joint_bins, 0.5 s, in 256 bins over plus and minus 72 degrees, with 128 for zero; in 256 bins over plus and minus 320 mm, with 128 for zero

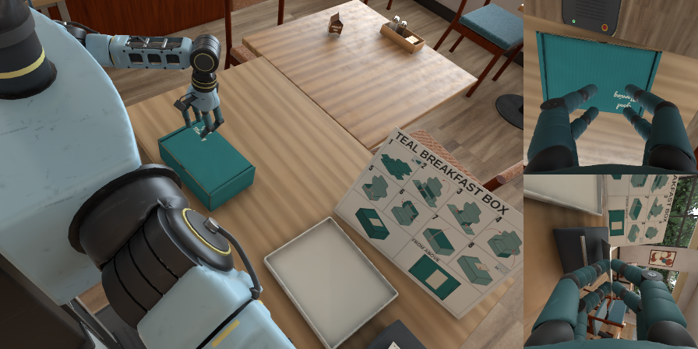R joints 35 84 -117 90 98 62 -6, 339 -519 134, 94 -4 -35, 35 -1 94, 0, tips 18 -6 130, 19 6 130, -19 8 130, -19 -5 130. L joints 27 41 -43 104 52 -99 -38, 412 212 170, -9 -1 -100, -17 99 1, 35, tips 19 26 131, 19 -25 131, -19 -26 131, -19 26 131. Torso joints 857. Base. Camera 22 -367 899, 46 39 -80, 75 -65 11

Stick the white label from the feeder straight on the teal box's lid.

126 130 132 166 142 131 89 0 128 128 128 128 128 128 128 128 128 128 128 128 128 128 128 128 128 128 128 81 128 128 128 128 128 128 128 128 128 128 128 128 128 128 128 128
